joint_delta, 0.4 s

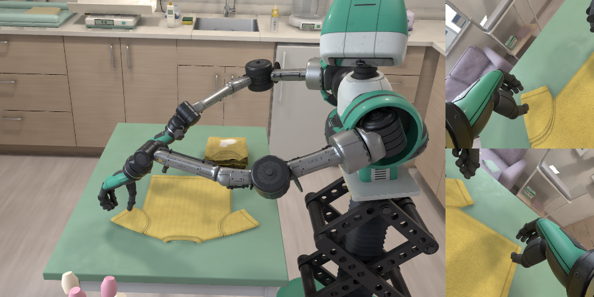R joints 90 26 -94 75 -128 60 -118, 660 -80 49, 0 0 -100, 100 -1 0, 34, tips 15 22 125, 21 71 126, 4 72 125, -12 72 122, -28 74 109. L joints 73 13 -44 45 45 -60 -2, 731 135 50, -1 2 -100, -94 34 1, 35, tips 15 -22 125, 21 -71 126, 4 -72 125, -12 -72 122, -28 -74 109. Torso joints 225. Base. Camera 439 1315 850, 0 -89 -46, -100 -2 3

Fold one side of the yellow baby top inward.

R493497497494494492504499t500500500i500500500m500500500r500500500l500500500 L492497500493500516491499t500500500m500501500r500499500l500500500 B500500500
